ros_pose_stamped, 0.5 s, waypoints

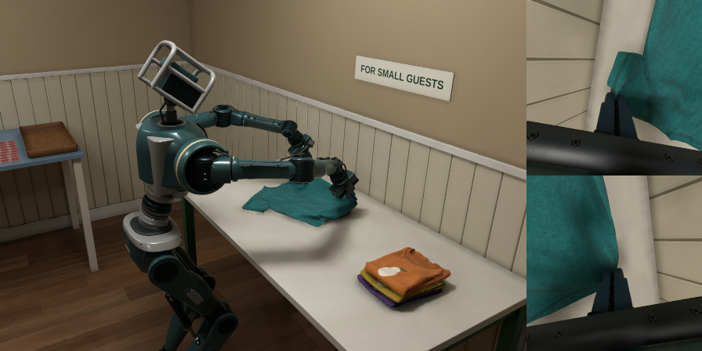R 702 -209 66, 58 2 -81, 81 0 58, 3. L 700 93 136, 58 2 -81, -81 1 -58, 3. Base. Camera -472 -1501 874, 46 80 -38, 86 -50 0
right_pose: {position: {x: 0.7021, y: -0.2089, z: 0.0656}, orientation: {x: 0.672, y: 0.674, z: 0.223, w: 0.211}}
right_gripper: {position: 0.0034}
left_pose: {position: {x: 0.7003, y: 0.0933, z: 0.1360}, orientation: {x: -0.673, y: 0.673, z: -0.209, w: 0.223}}
left_gripper: {position: 0.0035}
base: {forward: 0.0000, left: 0.0000, turn_left: 0.000}

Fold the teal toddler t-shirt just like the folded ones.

right_pose: {position: {x: 0.7015, y: -0.2079, z: 0.0665}, orientation: {x: 0.672, y: 0.673, z: 0.223, w: 0.213}}
right_gripper: {position: 0.0005}
left_pose: {position: {x: 0.7002, y: 0.0942, z: 0.1370}, orientation: {x: -0.674, y: 0.672, z: -0.212, w: 0.221}}
left_gripper: {position: 0.0003}
base: {forward: -0.0012, left: 0.0015, turn_left: 0.000}
